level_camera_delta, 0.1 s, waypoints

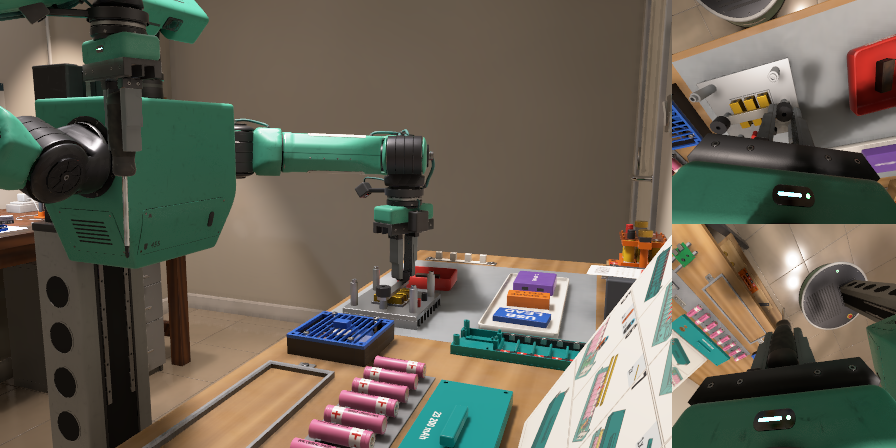R -259 4 710, -1 100 0, -71 -1 70, 29. L 121 244 1024, 0 100 0, 76 0 65, 22. Base. Camera 309, 0 15 99, 100 1 0

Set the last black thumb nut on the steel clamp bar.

R500499500501499499471 L500500501500504500513 B500500500
